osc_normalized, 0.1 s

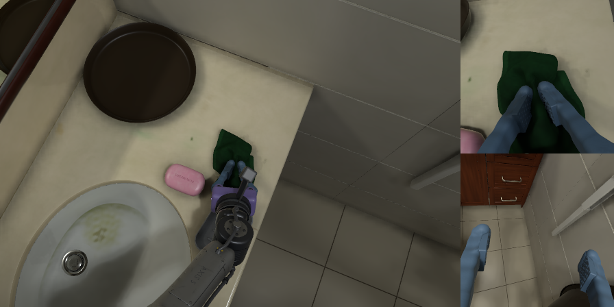R 394 -72 151, 37 65 -66, 91 -39 12, 100. L 434 577 24, 77 24 -59, 30 -96 -1, 5. Camera 189 517 933, 29 9 -95, 38 -93 3

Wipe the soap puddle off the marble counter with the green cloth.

[0.000, 0.000, 0.000, 0.000, 0.000, 0.000, -1.00, 0.033, -0.060, 0.000, 0.000, 0.000, 0.000, 1.00]
